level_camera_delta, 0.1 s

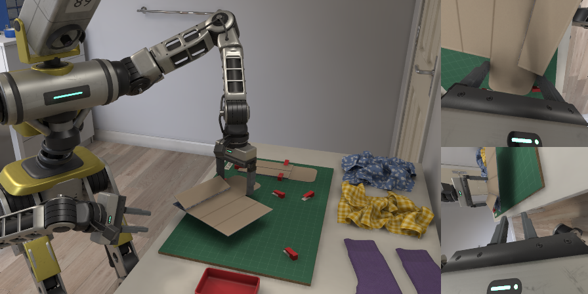R -186 576 886, 71 43 56, -16 87 -47, 28. L 42 568 1061, 0 100 0, -71 0 70, 100. Base. Camera 638, 0 39 92, 100 0 0

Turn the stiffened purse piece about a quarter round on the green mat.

R500500500 L513500502501528500496 B500500500
